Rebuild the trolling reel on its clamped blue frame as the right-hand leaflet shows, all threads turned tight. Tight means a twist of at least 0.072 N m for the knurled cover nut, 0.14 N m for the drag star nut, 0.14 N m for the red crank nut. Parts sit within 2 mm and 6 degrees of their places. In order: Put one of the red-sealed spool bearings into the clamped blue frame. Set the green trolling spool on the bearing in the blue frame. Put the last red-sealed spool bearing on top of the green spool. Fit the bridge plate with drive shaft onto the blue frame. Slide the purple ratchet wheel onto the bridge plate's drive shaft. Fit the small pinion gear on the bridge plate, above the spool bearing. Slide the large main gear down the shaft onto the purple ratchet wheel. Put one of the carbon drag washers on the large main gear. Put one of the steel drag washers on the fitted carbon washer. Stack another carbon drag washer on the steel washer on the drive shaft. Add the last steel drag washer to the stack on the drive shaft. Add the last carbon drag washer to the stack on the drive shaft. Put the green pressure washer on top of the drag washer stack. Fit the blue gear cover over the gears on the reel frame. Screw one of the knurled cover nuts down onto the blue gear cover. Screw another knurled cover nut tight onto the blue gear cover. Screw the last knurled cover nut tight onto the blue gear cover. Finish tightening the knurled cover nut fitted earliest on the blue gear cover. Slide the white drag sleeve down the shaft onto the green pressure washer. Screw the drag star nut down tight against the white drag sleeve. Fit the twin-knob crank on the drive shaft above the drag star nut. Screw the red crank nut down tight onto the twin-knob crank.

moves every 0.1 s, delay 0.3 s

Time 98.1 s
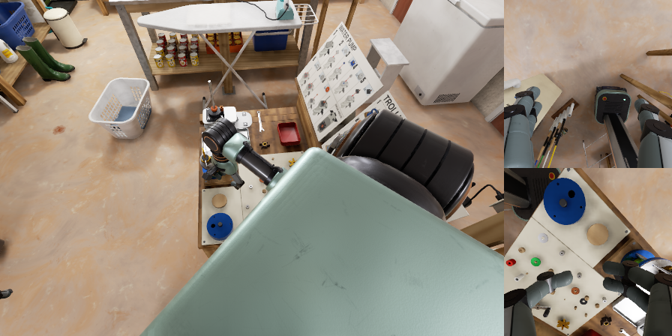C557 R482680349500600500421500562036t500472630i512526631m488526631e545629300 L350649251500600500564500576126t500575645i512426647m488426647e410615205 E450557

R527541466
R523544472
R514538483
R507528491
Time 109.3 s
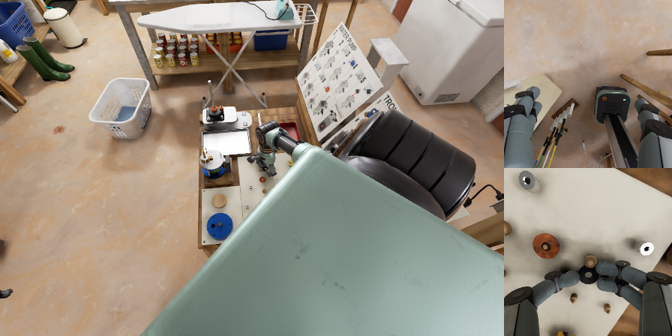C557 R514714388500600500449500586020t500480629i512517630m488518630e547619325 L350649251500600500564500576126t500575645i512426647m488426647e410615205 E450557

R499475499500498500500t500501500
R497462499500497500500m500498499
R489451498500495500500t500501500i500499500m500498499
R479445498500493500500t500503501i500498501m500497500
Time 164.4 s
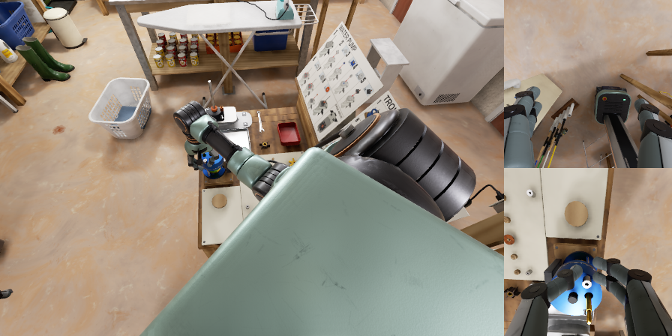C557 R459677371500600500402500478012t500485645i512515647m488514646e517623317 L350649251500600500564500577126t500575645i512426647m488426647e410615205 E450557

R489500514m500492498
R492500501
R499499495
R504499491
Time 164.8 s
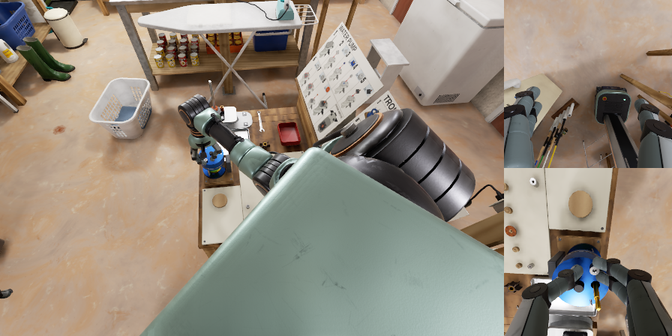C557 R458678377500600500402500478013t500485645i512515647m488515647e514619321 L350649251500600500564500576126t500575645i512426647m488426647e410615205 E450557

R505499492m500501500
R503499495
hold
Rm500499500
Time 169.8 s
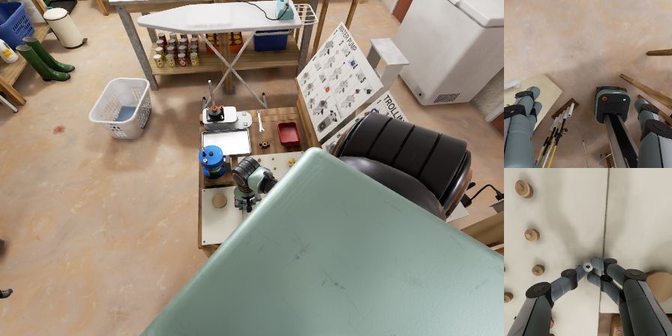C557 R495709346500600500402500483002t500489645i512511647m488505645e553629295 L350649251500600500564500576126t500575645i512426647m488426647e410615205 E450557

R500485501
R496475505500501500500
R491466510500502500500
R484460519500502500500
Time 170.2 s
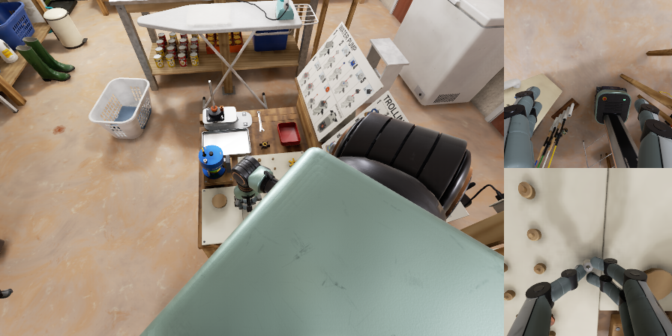C557 R495706346500600500402500483002t500489645i512511647m488505645e554629295 L350649251500600500564500576126t500575645i512426647m488426647e410615205 E450557

R478459526500503500500
R473459532500503500500
R471462535500504500500
R470466536500504500500
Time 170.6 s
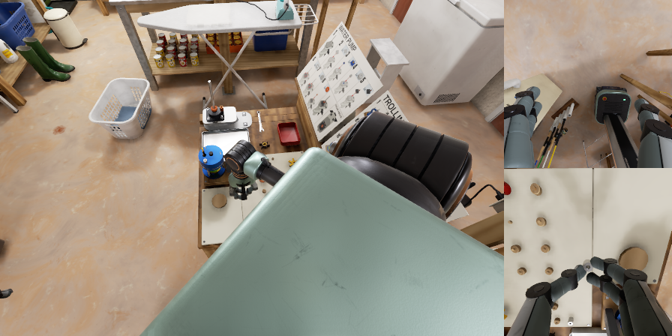C557 R489691353500600501401500486002t500489645i512511647m488505645e550628303 L349649251500600500564500576126t500575645i512426647m488426647e410615205 E450557

R470468536500504500500
R468469538500504500500
R468473538500504500500
R467476539500503500500
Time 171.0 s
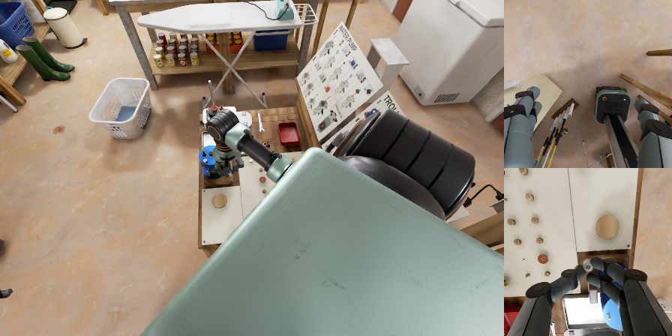C557 R476676369500600500400500492002t500489645i512511647m488505645e536625316 L350649251500600500564500576126t500575645i512426647m488426647e410615205 E450557

R467478539500503500500
R471485534501503500500
R478494526
R487506515501501501500
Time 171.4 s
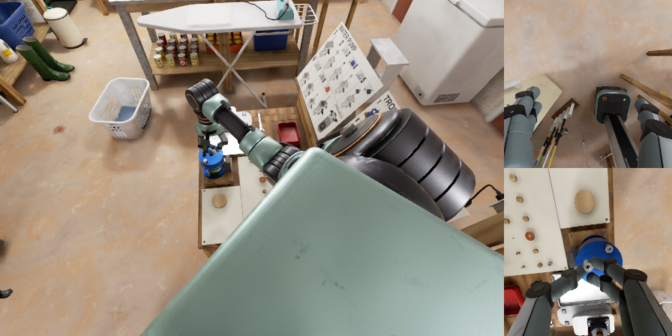C557 R461665387500600499400500497002t500489645i512511647m488505645e517616328 L350649250500600500564500576126t500575645i512426647m488426647e410615205 E450557

R495514506
R500520501
R501519500501501500500
R501513499
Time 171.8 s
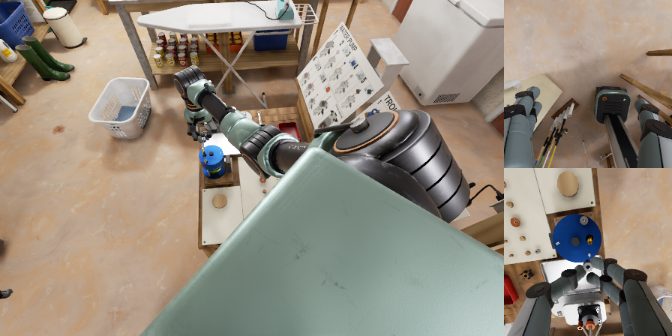C557 R456668393500600500400500499002t500489645i512511647m488505645e508609332 L350649250500600500564500576126t500575645i512426647m488426647e411615204 E450557

hold
hold
hold
hold
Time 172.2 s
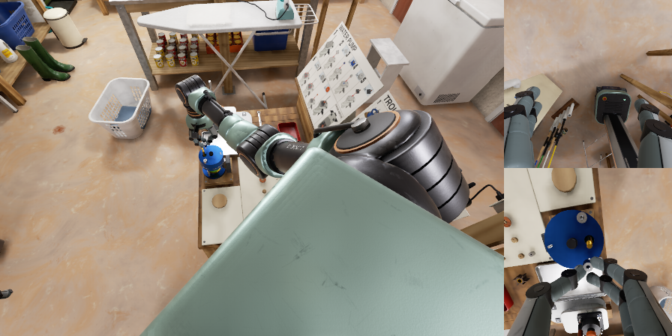C557 R455674393500600500400500500002t500489645i512511647m488505645e507608332 L350649250500600500564500577126t500575645i512426647m488426647e410615204 E450557

hold
R501498499
hold
R501498499
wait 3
R502500500499500503500t500504499i500492497
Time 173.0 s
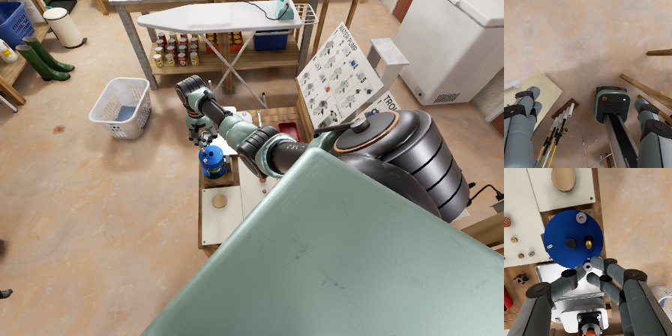C557 R455673393500600500400500500002t500489645i512511647m488505645e507609332 L350649250500600500564500576126t500575645i512426647m488426647e410615204 E450557

R502502501497500506500
R502503501496500507500
R501503500
R501504499
R500504498
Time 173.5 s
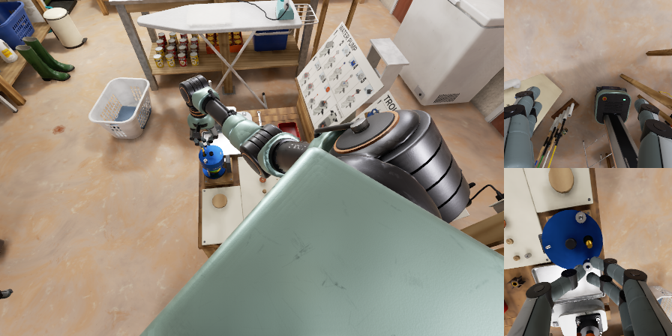C557 R456675394494600497400494500002t500489646i512511647m488505645e509608333 L350649250500600500564500576126t500575645i512426647m488426647e410615205 E450557

R500504498
R501504499
R501502499
hold
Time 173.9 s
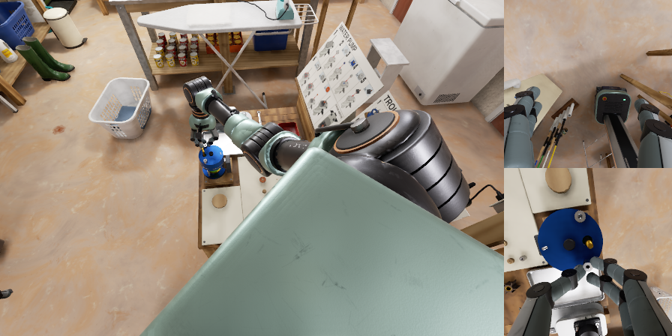C557 R455677394493600496400493500002t500489646i512511647m488505645e509608333 L350649250500600500564500576126t500575645i512426647m488426647e410615205 E450557

R502500499
hold
hold
R495499502502500496500t500502499i500496498
R489497502504500493500t500499500i500499500
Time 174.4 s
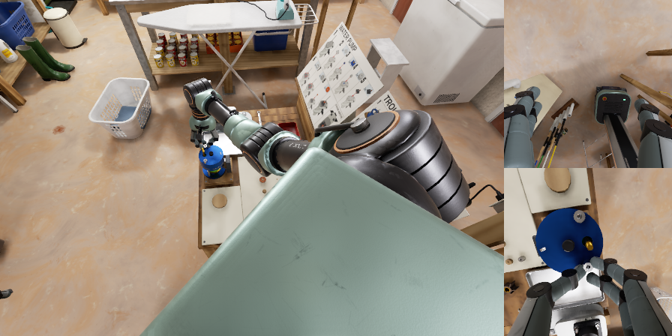C557 R455677394493600496400493500002t500489645i512511647m488505645e509608334 L350649250500600500564500576126t500575645i512426647m488426647e410615205 E450557

R488496492503500495500t500499500i500502500m500502500
R493497480t500499499i500505500m500503500
R504498480500500500500t500501498i500506500m500505500
R512498488t500504498
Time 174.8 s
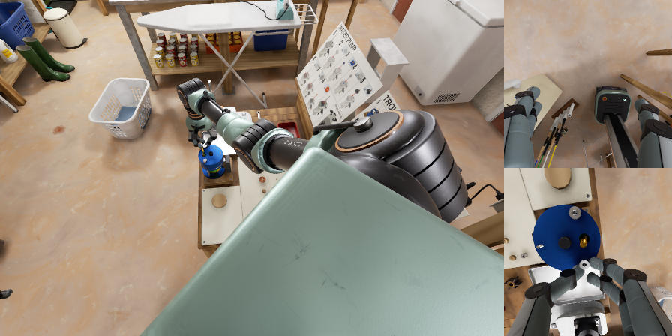C557 R453677394500600500400500500007t500483647i512510647m488505645e503606333 L350649250500600500564500576126t500575645i512426647m488426647e410615204 E450557

R517497506
R517499519
R509500524m500494498
R497500520i500499500
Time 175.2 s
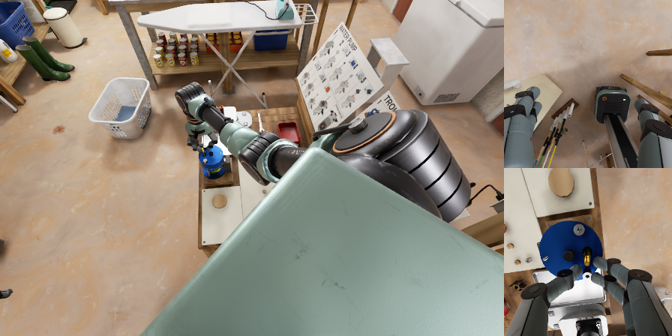C557 R456677391499600500400499499014t500484646i512516647m488515646e509611331 L350649251500600500564500576126t500575645i512426647m488426647e411615205 E450557

R489499506i500493499m500498500
R482498490m500501500
R486498478m500503501
R495498474m500504501
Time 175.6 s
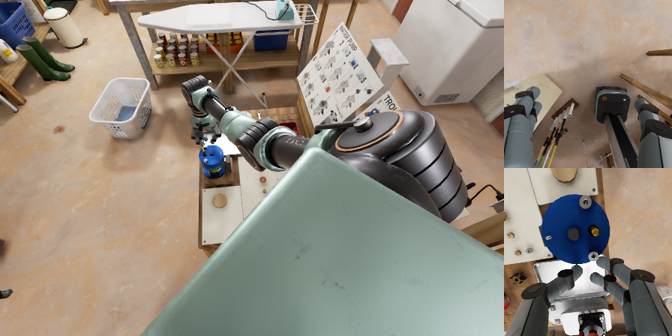C557 R454677396500600499400500500012t500484646i512516647m488509645e504604335 L350649250500600500564500576126t500575645i512426647m488426647e410615204 E450557

R507499478
R513499489t500506498m500502501
R518499508t500505499
R516500521t500501500
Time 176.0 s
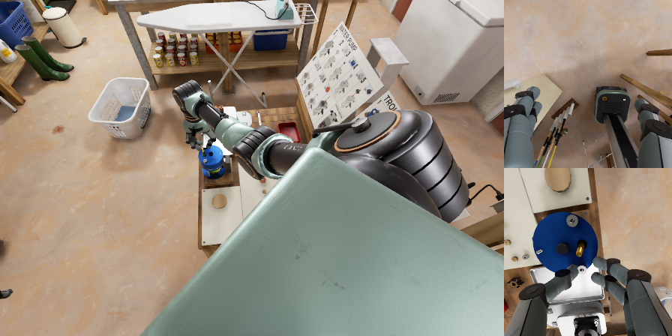C557 R454677389500600500400500499014t500482646i512515647m488513646e506610329 L350649250500600500564500576126t500575645i512426647m488426647e410615204 E450557

R508500524
R497498521i500498499
R490499508i500493498
R484499490i500495498
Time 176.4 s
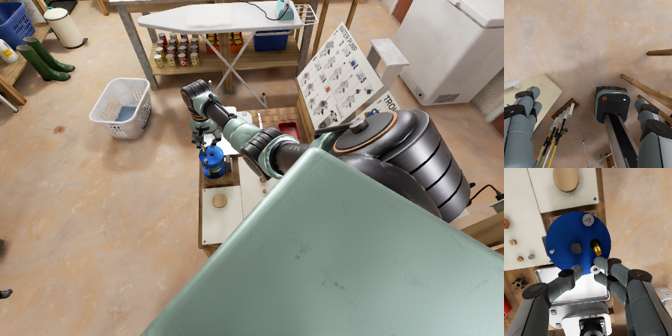C557 R458677395499600500400499499016t500485646i512521649m488514647e508608334 L350649251500600500564500576126t500575645i512426647m488426647e411615205 E450557

R487499478i500498499
R494498473m500501500
R506499478i500501500
R513498489t500506498
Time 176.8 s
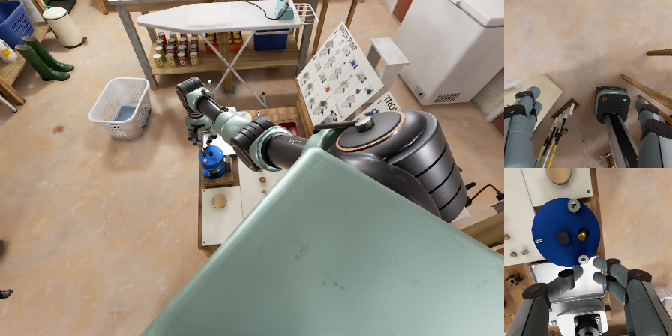C557 R452677394500600500400500500014t500483646i512514646m488514647e503606332 L350649250500600500564500576126t500575645i512426647m488426647e410615204 E450557

R518498509t500505498
R516500521t500501499
R507500524m500497499
R497499520i500498500
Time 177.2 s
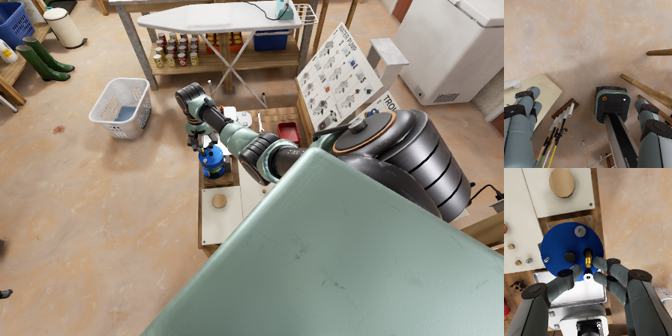C557 R456677391499600500400499499014t500485645i512515646m488517647e509611331 L350649251500600500564500576126t500575645i512426647m488426647e410615205 E450557

R490499507t500500501i500492499m500499500
R483499490
R487498478i500498499
R495498473
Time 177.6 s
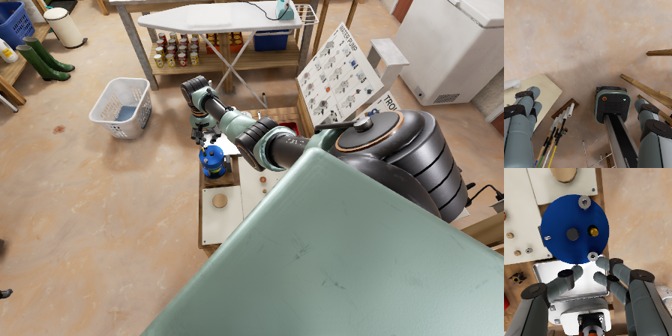C557 R455677397500600500400500500013t500485645i512515647m488515646e504604335 L350649250500600500564500576126t500575645i512426647m488426647e410615204 E450557

R507499478i500501500
R513499489t500505498
R518498508t500504498
R515499520t500501499
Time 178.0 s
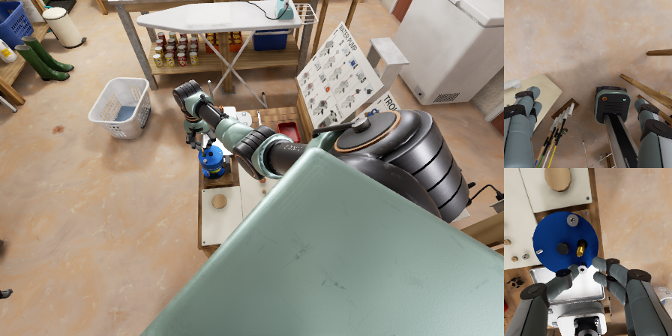C557 R453677389500600500400500499016t500481647i512514646m488514647e506610329 L350649250500600500564500576126t500575645i512426647m488426647e410615204 E450557

R504500519
R494499514
R495499508i500494499
Ri500495499
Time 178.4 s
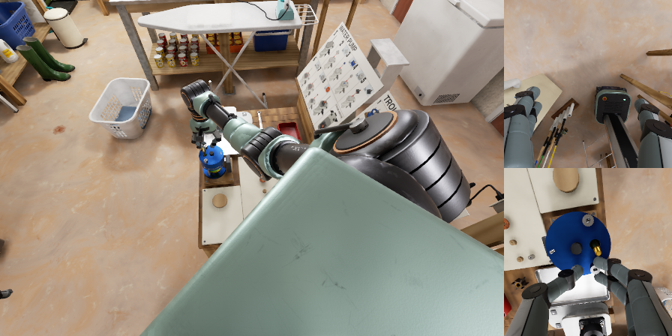C557 R457677396499600500400499499015t500485645i512519648m488515647e508608333 L350649251500600500564500576126t500575645i512426647m488426647e410615205 E450557

Ri500498499
hold
hold
hold
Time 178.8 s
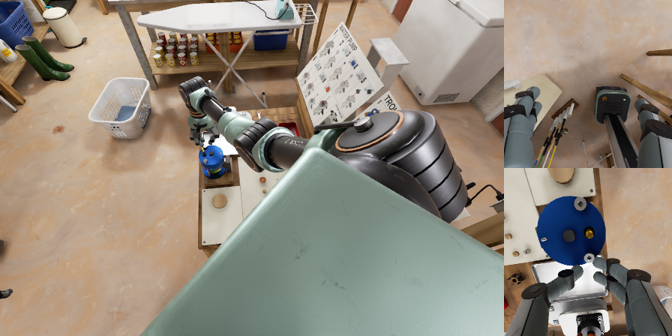C557 R456677396500600500400500500013t500485645i512514647m488515647e505605334 L350649250500600500564500576126t500575645i512426647m488426647e410615204 E450557

R493499496
R488499492
R489498483
R496498477
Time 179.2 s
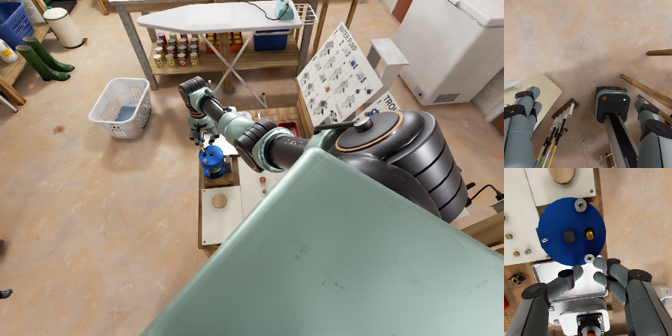C557 R455677396500600500400500500013t500485645i512514646m488515647e504605334 L350649250500600500564500576126t500575645i512426647m488426647e410615204 E450557

R506500479499500500500
R513499489t500507499
R518498507t500506499
R516499520t500502500
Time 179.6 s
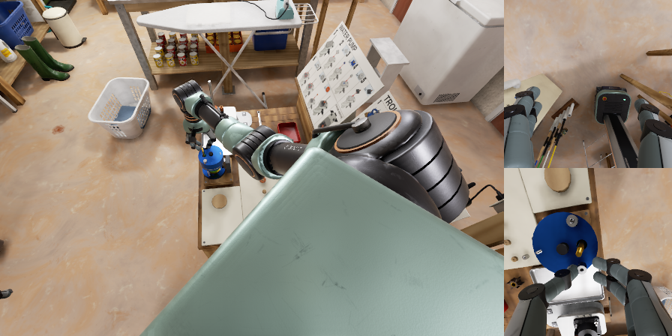C557 R453677389500600500400500500017t500480646i512514646m488515647e505610329 L350649250500600500564500576126t500575645i512426647m488426647e410615204 E450557

R507500524t500499500
R497499521i500499500
R490499508t500499500i500494499
R484499490i500495499
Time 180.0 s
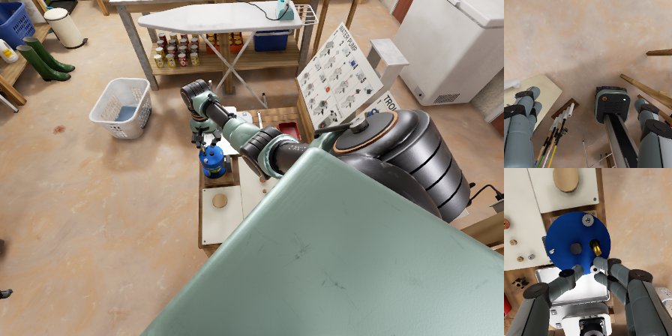C557 R457677397500600500400500499015t500485646i512520648m488515647e507607334 L350649251500600500564500576126t500575645i512426647m488426647e411615205 E450557

R487499477i500498500
R495498473
R506499478i500501500
R513498489t500506498
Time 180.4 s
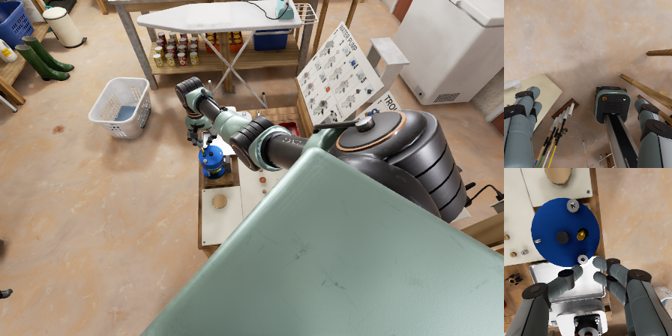C557 R452677394500600500400500500014t500483646i512514647m488515647e503606332 L350649250500600500564500576126t500575645i512426647m488426647e410615204 E450557

R518498508
R516500521
R507501524t500500501
R497499521t500499500
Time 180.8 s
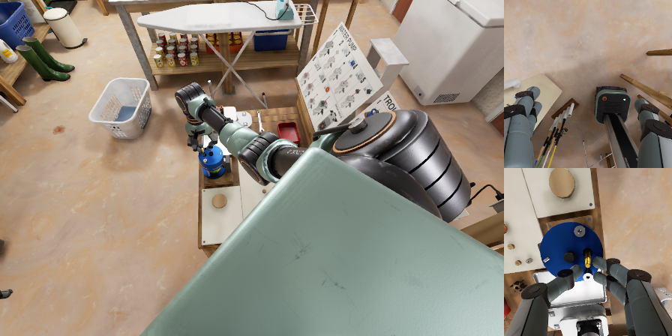C557 R456677391500600500400500500014t500485645i512515647m488517647e509611331 L350649251500600500564500576126t500575645i512426647m488426647e410615205 E450557

R490499507i500493498
R483498490
R487498477i500498500
R494498473
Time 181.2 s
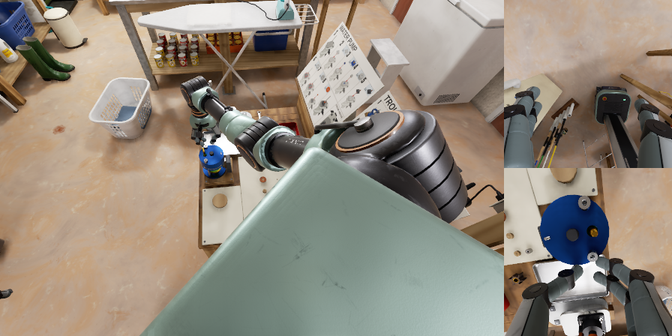C557 R455678396500600499400500500014t500484645i512515647m488515647e504604335 L350649250500600500564500576126t500575645i512426647m488426647e410615204 E450557

R507500478t500502500
R513499490t500507499
R518498509
R515499520t500502500
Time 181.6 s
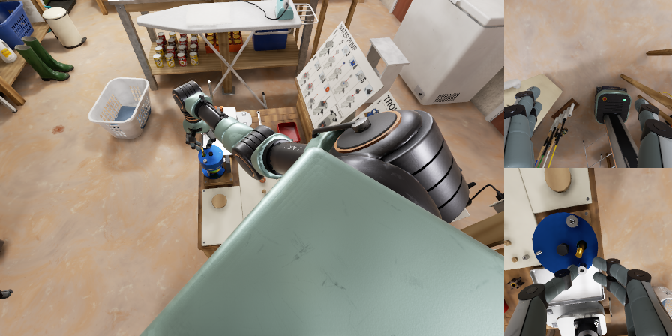C557 R453677389500600500400500500017t500481646i512514647m488515647e505610329 L350649250500600500564500576126t500575645i512426647m488426647e410615204 E450557

R507500523
R497499520t500499500
R490499508i500494498
R484499490i500495498
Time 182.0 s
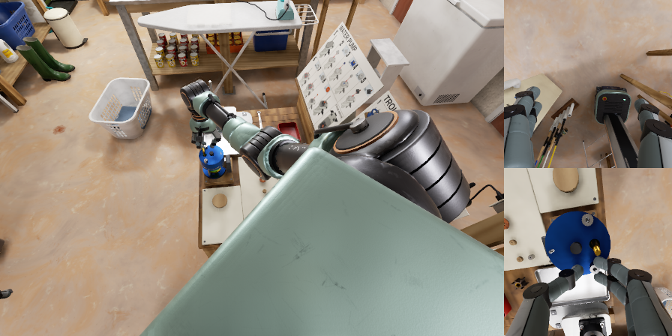C557 R457677395499600499400499499015t500485646i512520648m488515647e507608334 L350649251500600500564500576126t500575645i512426647m488426647e410615205 E450557

R487499478i500499500
R495498473
R506499478
R513499489t500506498
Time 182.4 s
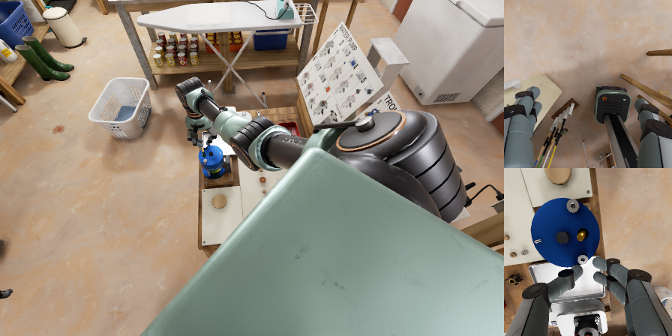C557 R453677393500600501400500500017t500481647i512514647m488515647e503606332 L350649250500600500564500576126t500575645i512426647m488426647e410615204 E450557

R518499508t500505498
R516500520t500502500
R505499520t500500501
R494498514t500499500
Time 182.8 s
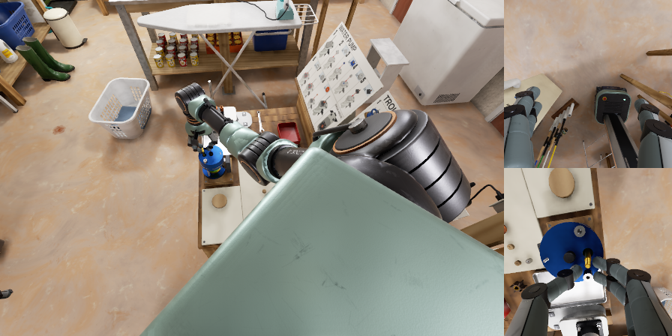C557 R457677392500600500400500500014t500485645i512515647m488517647e509611331 L350649251500600500564500577126t500575645i512426647m488426647e410615205 E450557

R494499508i500494498
Ri500495498
Ri500498499
hold
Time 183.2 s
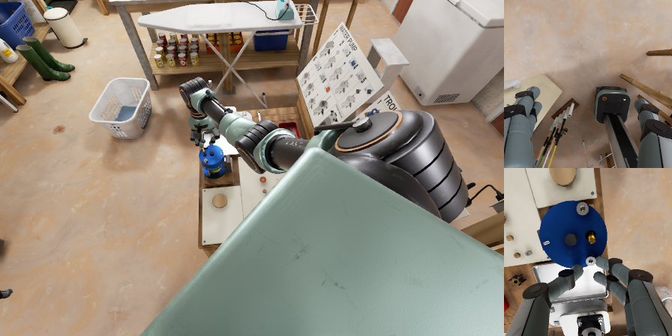C557 R456677396500600500400500500013t500485645i512516647m488515647e505605334 L350649250500600500564500576126t500575645i512426647m488426647e410615204 E450557

Ri500501500
hold
R500499499
hold
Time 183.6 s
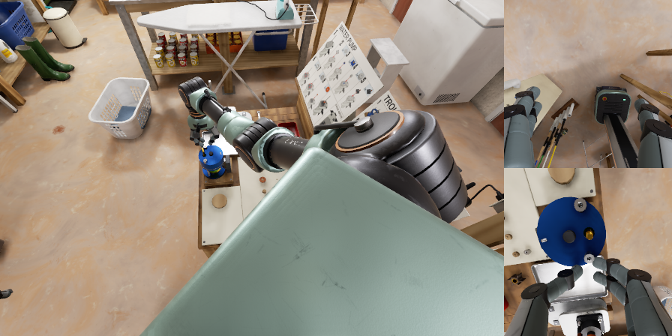C557 R456677396500600500400500500013t500484645i512514647m488515647e505605334 L350649250500600500564500576126t500575645i512426647m488426647e410615205 E450557

R500499499
hold
hold
hold
R495498496
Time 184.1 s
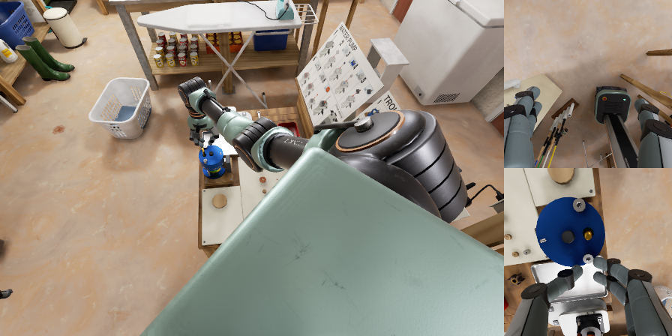C557 R455678396500600500400500500013t500484645i512515647m488515647e504605334 L350649250500600500564500576126t500575645i512426647m488426647e410615204 E450557

R489498492
R489498483
R497499478
R507500478
R513499487t500507499
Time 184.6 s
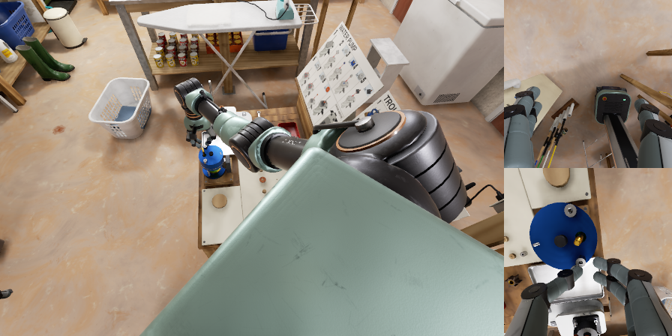C557 R452677394500600501400500500016t500482646i512515647m488515647e503605333 L350649250500600500564500576126t500575645i512426647m488426647e410615204 E450557

R517498507t500507499
R516499520t500502500
R507500524
R497500520t500499500i500498500
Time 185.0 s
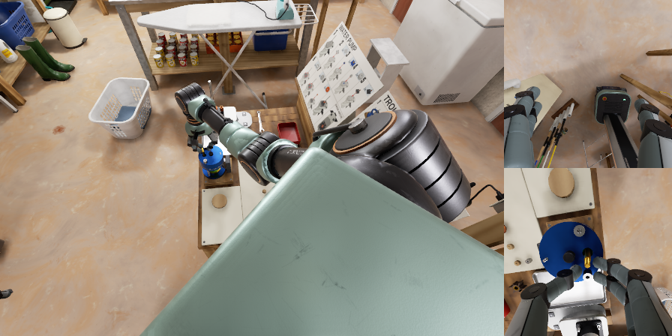C557 R457677392500600500400500500013t500486645i512515647m488516647e508611331 L350649251500600500564500576126t500575645i512426647m488426647e410615205 E450557

R489499507t500499500i500493499
R484499490
R486498477i500499500
R495497473
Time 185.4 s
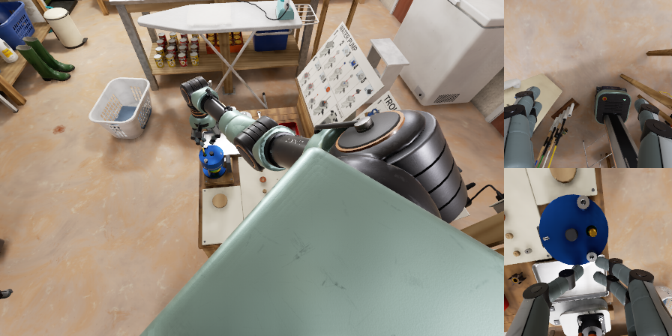C557 R455678397500600499400500500013t500485646i512516647m488515647e504604335 L350649250500600500564500576126t500575645i512426647m488426647e410615204 E450557

R506499478
R513499489t500507498
R518499508t500506498
R516500520t500501500
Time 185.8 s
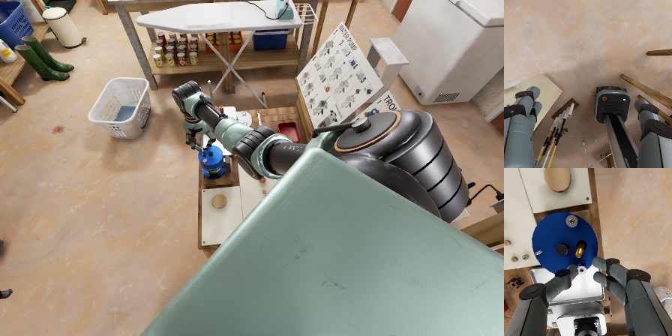C557 R453677389500600500400500500017t500481647i512514647m488515647e505610329 L350649250500600500564500576126t500575645i512426647m488426647e410615204 E450557

R507500524
R497499520
R490499507i500494498
R483499490i500495498
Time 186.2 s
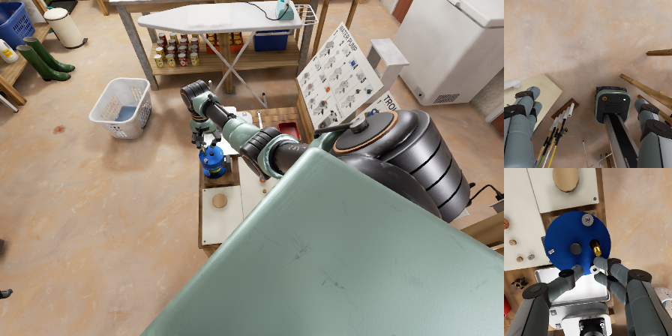C557 R457678395499600499400499499015t500485646i512520648m488515647e507607334 L350649251500600500564500576126t500575645i512426647m488426647e410615205 E450557

R486498478i500498499
R495498474
R506499478t500502499i500501500
R513499488t500506498
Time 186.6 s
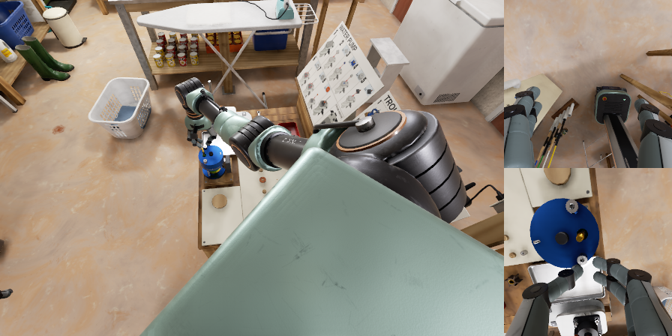C557 R452677394500600501400500500015t500483646i512514646m488515647e503605332 L350649250500600500564500576126t500575645i512426647m488426647e410615204 E450557

R517499507t500506498
R516500520t500502499
R507500524
R497499520t500499500i500498500
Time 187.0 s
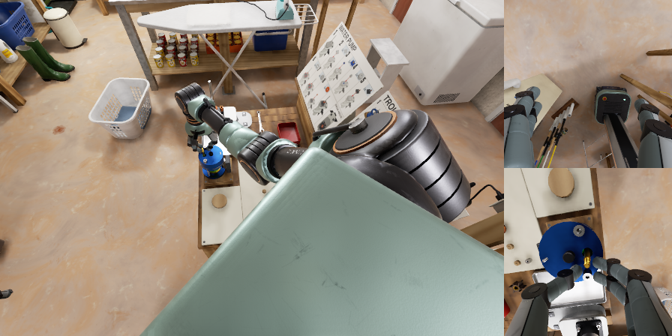C557 R456677391500600500400500499014t500485645i512515646m488517647e508611331 L350649251500600500564500576126t500575645i512426647m488426647e410615205 E450557

R489498506i500493499
R483498489
R487498478i500499500
R495498474
